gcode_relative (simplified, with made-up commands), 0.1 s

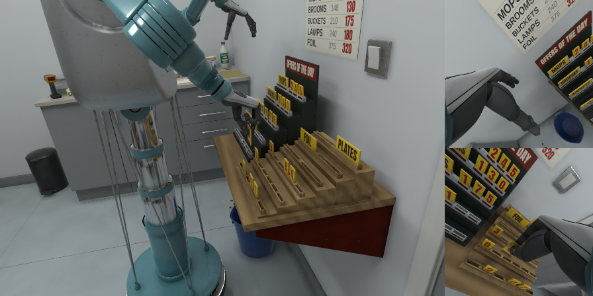R 343 -244 161, 9 -1 -100, 99 -11 9, 0, tips 15 38 124, 16 53 126, 7 44 66. L 432 220 398, 0 0 -100, -100 0 0, 96, tips 15 12 123, 21 -106 124, 4 -106 125. Base. Camera 164 -1015 479, 11 90 -42, 98 -16 -9

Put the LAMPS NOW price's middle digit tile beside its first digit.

T1 G91 G1 X9.7 Y21.2 Z1.5
